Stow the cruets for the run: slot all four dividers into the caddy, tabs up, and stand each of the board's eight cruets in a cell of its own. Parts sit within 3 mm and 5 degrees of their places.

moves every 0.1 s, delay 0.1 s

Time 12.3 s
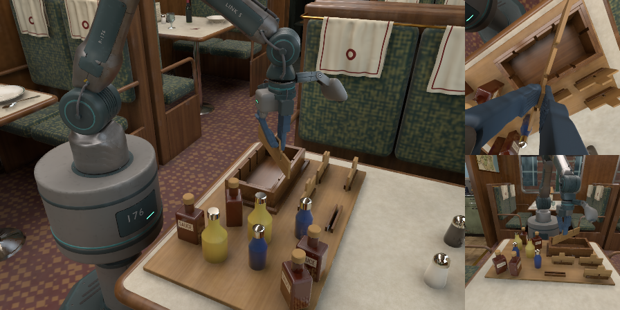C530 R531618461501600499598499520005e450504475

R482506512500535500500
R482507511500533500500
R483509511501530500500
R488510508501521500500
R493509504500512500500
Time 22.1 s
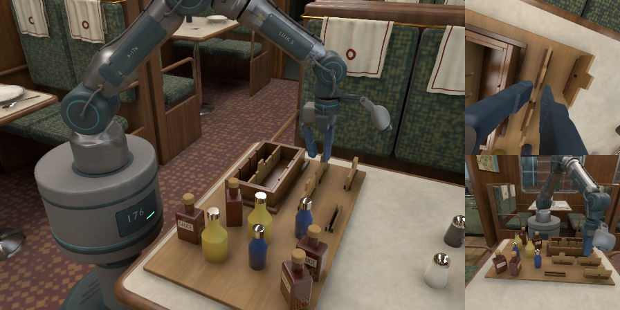C530 R565635474506600497589493456019e478523479

hold
hold
hold
R498501500
R497505500
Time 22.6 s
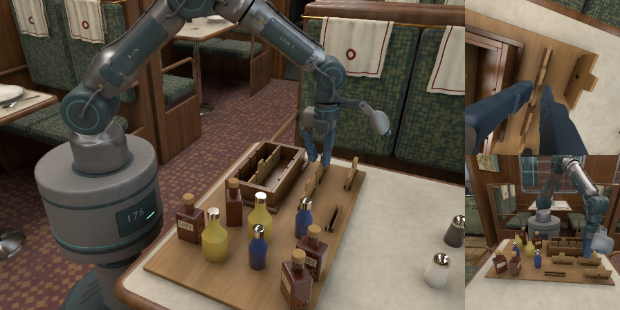C530 R565637474506600497589493455019e479524479

R497510500499500500500
R498512500
R498512501
R498510500
R498507500
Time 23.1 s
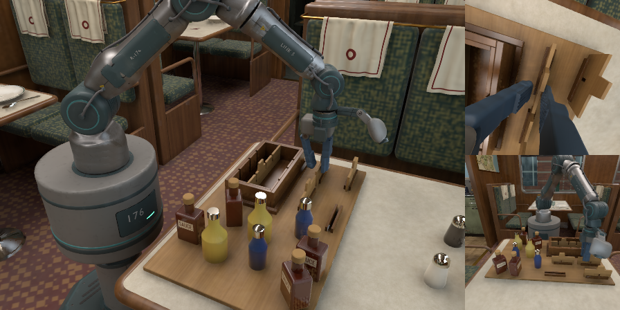C530 R565643474506600496589493455019e480526479

R498505500500500499481
hold
hold
hold
hold
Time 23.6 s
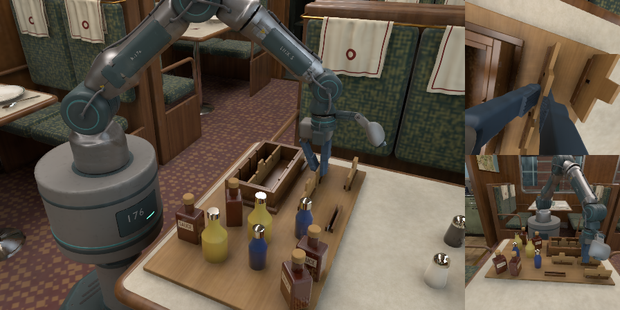C530 R564645474507600496589492455005e481527479

R499498500
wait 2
R499489500
R499479500
R498467500500499500500
R496462501500495500500
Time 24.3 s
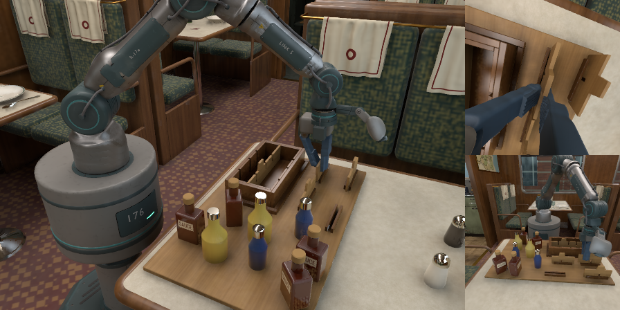C530 R564640474507600496589492455005e479525479

R490466504500485501500
R484475506501475501500
R480484508501469502500
R479490508501467502500
R478495508500466502500
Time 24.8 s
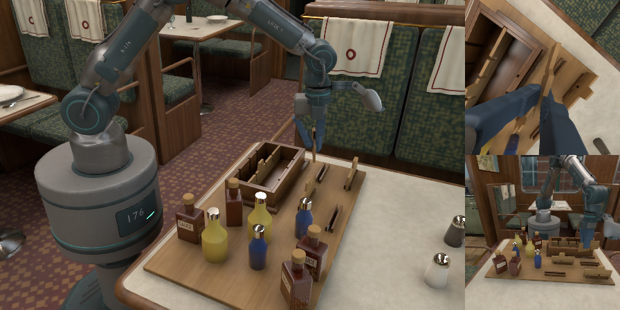C530 R558627477506600499600494492005e471517480

R478497508500465501500
R478498508500465501500
R478498508500466502500
R479498508500466502500
R478499508499465502500
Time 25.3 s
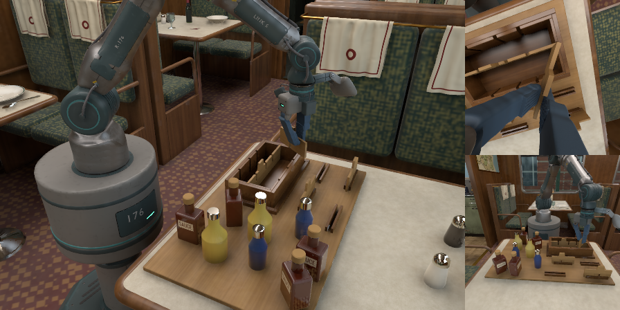C530 R547626481503600501585497553005e464512481

R479501507499466501500
R480503507499469501500
R486505505500478501500
R492506503500488501500
R496505501
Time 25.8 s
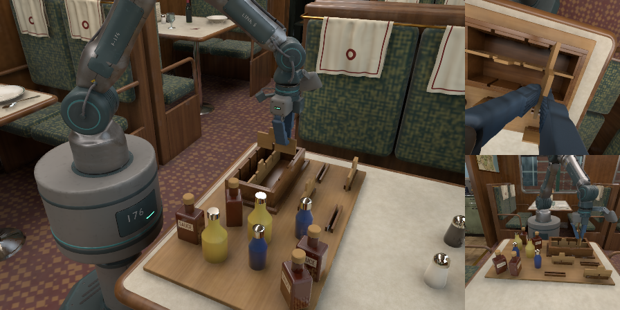C530 R538628484501600500547500588005e459508483

R498501500500499500500
hold
hold
R498500499
R498502499
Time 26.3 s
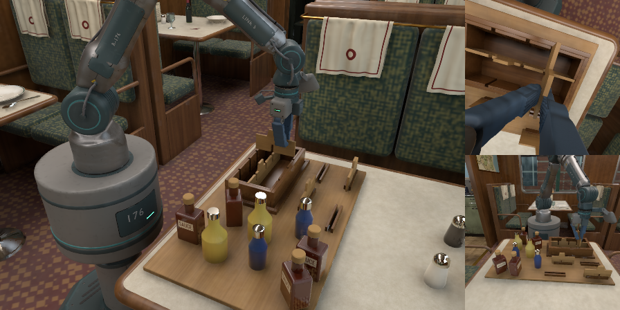C530 R538629484501600500545500589005e459509483

R498504499501500500500
R499505500
R499505500
R499504500
R499504500
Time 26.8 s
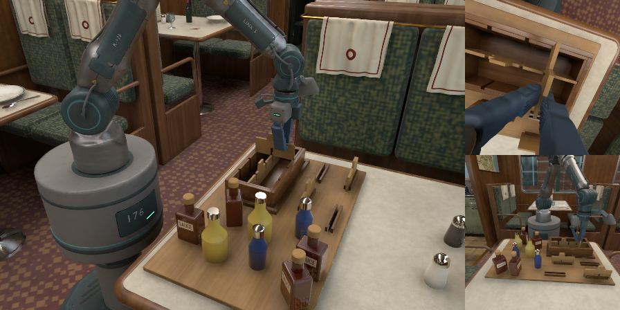C530 R538632484501600501545499589005e461510483

R498504499
R498505499
R499504500
R499505500
R499504500
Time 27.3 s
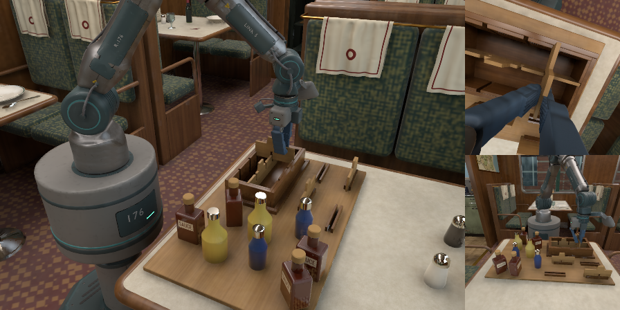C530 R538635484501600501545499589005e462511483

R498504500
R499504500
R499505500
R499504499
R499504499
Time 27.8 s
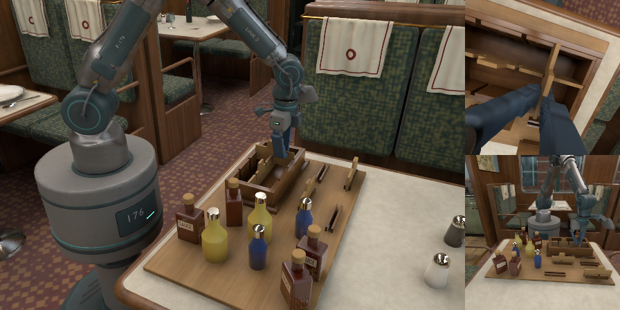C530 R538638484501600501545499589005e464512483

R499504500
R498505500
R498505500
R499504500
R499504499
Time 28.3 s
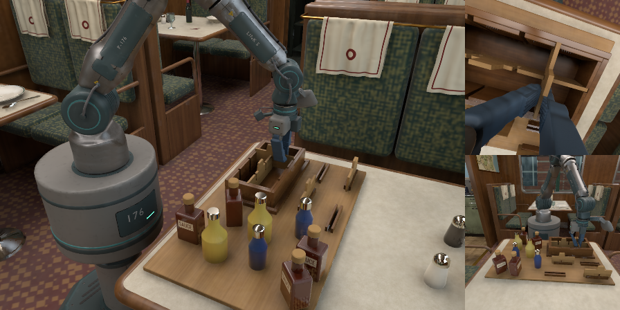C530 R537642484501600501545499589005e466513483

R499504499
R499504500
hold
hold
hold
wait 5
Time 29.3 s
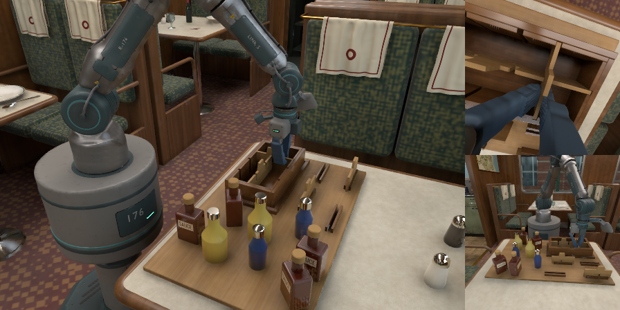C530 R538644484501600501545499589005e467514483

R499499499500500500510
R499499499500500500507
hold
hold
R499493500
R499485500
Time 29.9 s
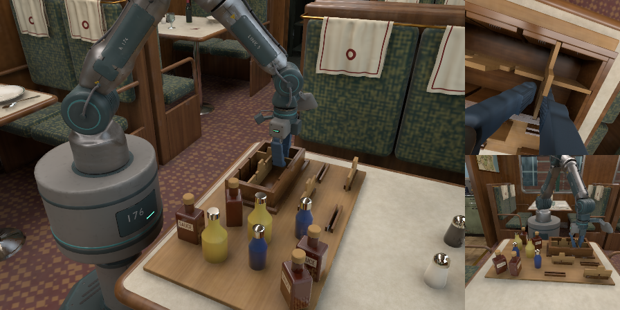C530 R538644484501600501545499589013e467514483

R499473501
R499462501
R500460498500496500500
R502467492500488500500
R506479486500480500500
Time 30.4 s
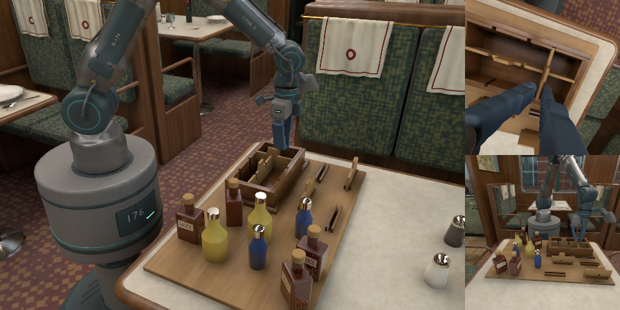C530 R538628484501600500541499591013e460509483

R508489481500473500500
R509496479500468500506
R509500477499466500500
R509503477499466500500
R509505477500467500500
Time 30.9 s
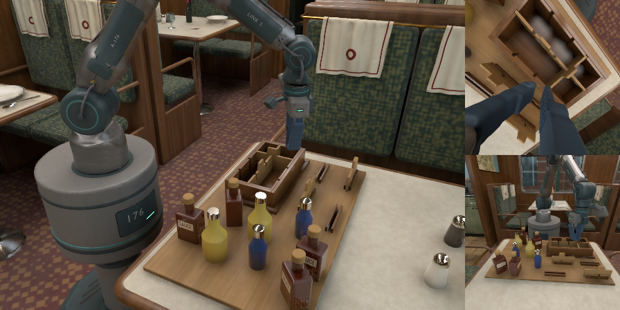C530 R543625473501600500489500599019e461510479

R509506478500467500500
R509505478499466499500
R509506478499466499500
R509507477499467500500
R509511478500469500500
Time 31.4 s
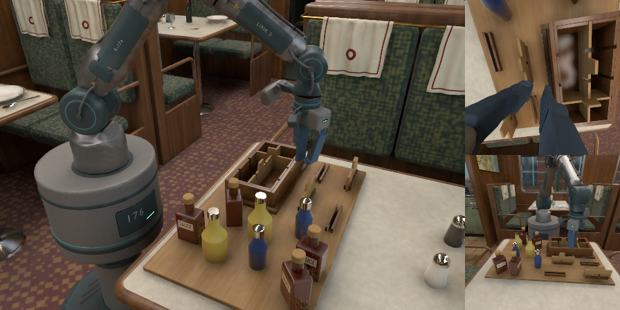C530 R549628461501600499433501574019e466514474

R508515481500471500500
R505516486499479500500
R502514493499490499500
R499509498500497499500
hold
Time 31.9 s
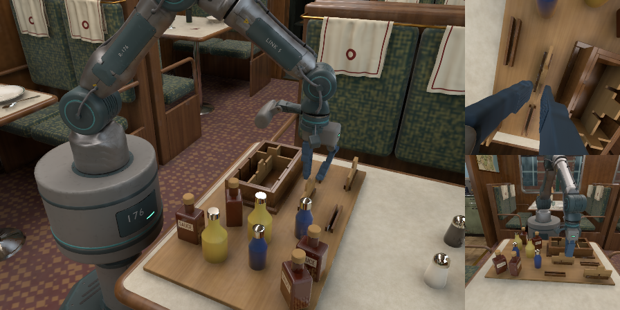C530 R552636454501600499411501545019e472519470

hold
hold
R500502500
R500506499
R500510499
R499512499
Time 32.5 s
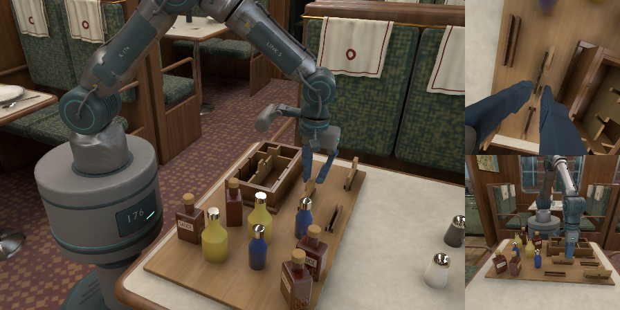C530 R552639454501600499411501545019e473520469

R500512500
R500511500
R499508500
R499504499500500500481
R500500499
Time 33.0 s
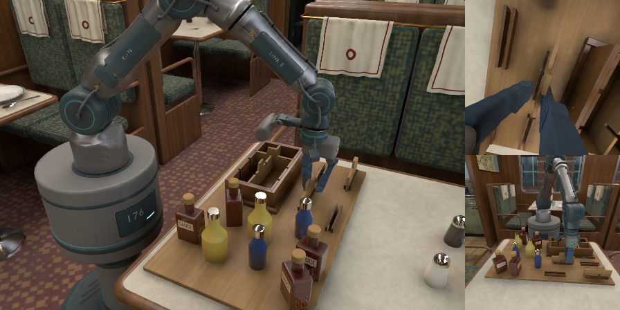C530 R552645454501600499411501545019e476523469

R500499499
hold
hold
hold
hold
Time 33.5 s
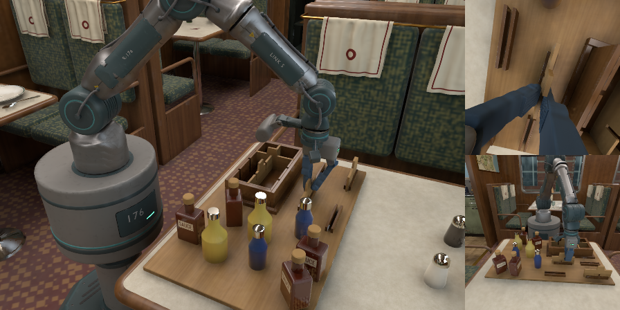C530 R553645454501600499411501545005e477524469

R499490500
R499481500
R499470501
R498465502500502500500
R498465509500511500500
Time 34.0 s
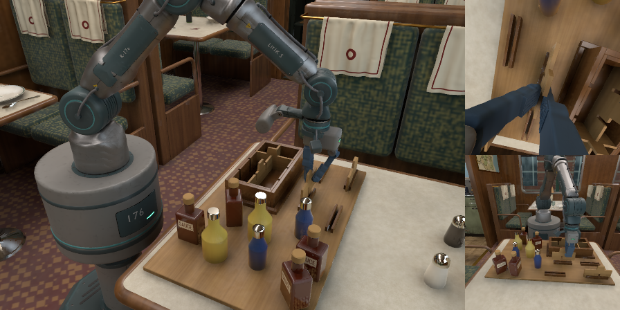C530 R553637454501600499411501545005e474521469

R497471517500521500500
R496478522500527500500
R494484523500530500500
R491489521500532500500
R489491520500532500500
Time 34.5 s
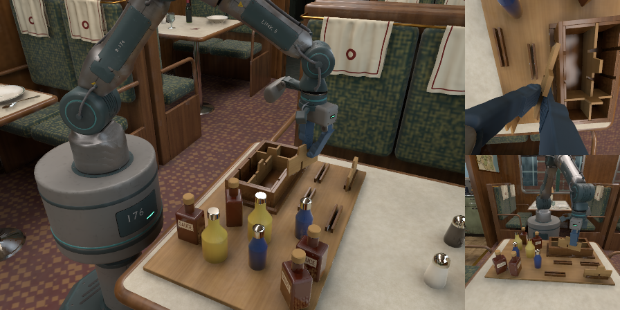C530 R551625464501600499438502579005e468515474

R486493517501532500500
R484494514501532500500
R482495511500533499500
R480496510500533499500
R478499508501532500500
